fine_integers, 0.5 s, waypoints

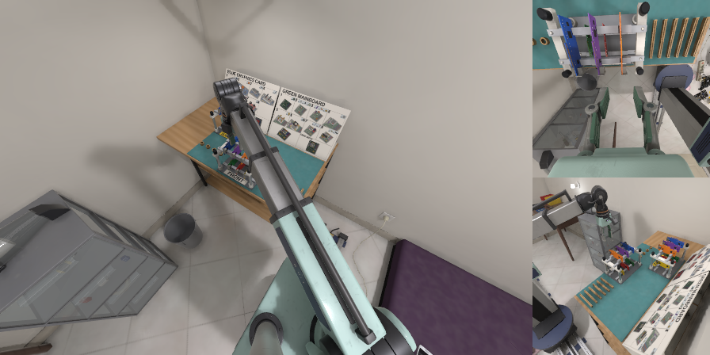R 397 611 293, 1 0 -100, 0 -100 0, 40. Base. Camera 14 210 826, 47 32 -82, 56 -83 0
39663,61145,29292,-31394,-48,-139,3997,0,0,0

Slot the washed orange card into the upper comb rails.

38054,61033,28492,-31397,92,-26,4000,13,-19,-1
